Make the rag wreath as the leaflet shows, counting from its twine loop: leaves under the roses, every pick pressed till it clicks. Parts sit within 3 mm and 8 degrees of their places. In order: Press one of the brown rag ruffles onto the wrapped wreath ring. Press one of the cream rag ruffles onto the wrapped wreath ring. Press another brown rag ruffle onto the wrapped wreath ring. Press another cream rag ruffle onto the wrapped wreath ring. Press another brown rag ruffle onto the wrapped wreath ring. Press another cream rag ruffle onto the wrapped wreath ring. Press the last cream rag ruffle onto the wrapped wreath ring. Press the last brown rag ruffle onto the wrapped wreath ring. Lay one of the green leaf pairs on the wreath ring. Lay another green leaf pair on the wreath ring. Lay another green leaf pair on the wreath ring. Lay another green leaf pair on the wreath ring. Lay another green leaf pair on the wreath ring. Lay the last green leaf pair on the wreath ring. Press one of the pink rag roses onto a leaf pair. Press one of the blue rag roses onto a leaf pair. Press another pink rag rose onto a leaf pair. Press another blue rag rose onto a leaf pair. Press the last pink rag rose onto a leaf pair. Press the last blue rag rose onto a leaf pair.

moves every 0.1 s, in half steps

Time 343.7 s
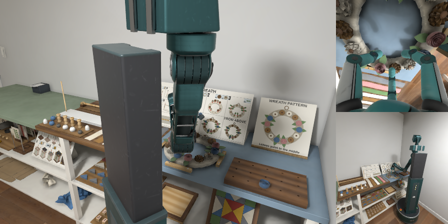C522 R522644517499600500434500425052t500466652i529517652m470517652e513608443

R586504421499520498500
R586504421499520498500
R586504421499520498500
R586504421499520498500i501500500
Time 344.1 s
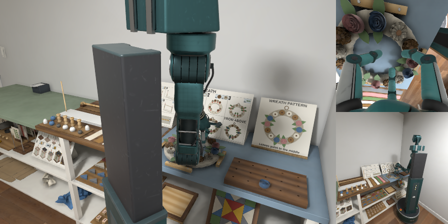C522 R540645500500600500423500436052t500465652i530517652m470517652e517613430

R584504422500522500500
R585504424499522498500
R585504424499520498500
R586504421499520498500
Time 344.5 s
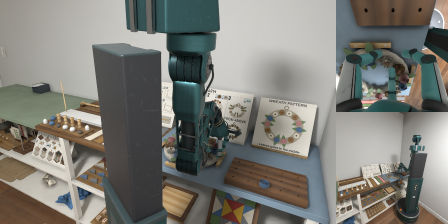C522 R559646483499600501414500449053t500465652i530517652m470517652e519614419

R586504421499520498500
R586504421499520498500
R585504424499520498500
R585504424499520498500
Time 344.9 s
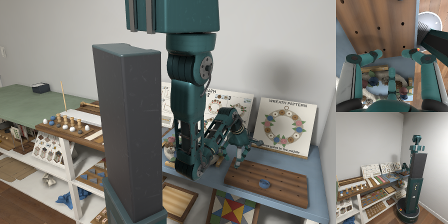C522 R577646466499600501407500462053t500465652i530517652m470517652e519615415

R584504422499520498500
R584502422499520498500
R577502430499518498500
R567502440499516498500
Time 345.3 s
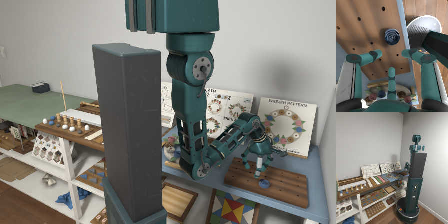C522 R594647449499600501403499476053t500465652i530517652m470517652e523614415

R553502454499512498500
R536502467499508498500
R518500484
R505500496499502498500
